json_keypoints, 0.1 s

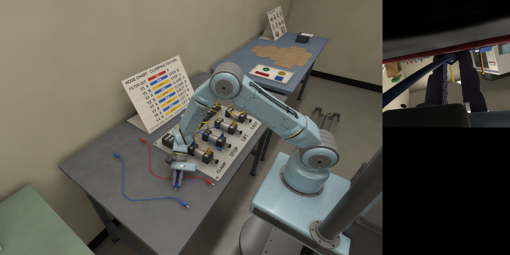R 472 307 17, -34 71 -62, -90 -43 1, 13. Base. Camera 111 682 747, 46 -61 -64, -81 -59 -1
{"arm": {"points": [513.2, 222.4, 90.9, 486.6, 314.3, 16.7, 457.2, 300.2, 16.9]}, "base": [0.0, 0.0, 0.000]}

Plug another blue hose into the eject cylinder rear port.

{"arm": {"points": [513.2, 222.4, 97.0, 480.9, 311.6, 22.7, 462.9, 302.9, 22.9]}, "base": [0.0, -0.2, 0.000]}
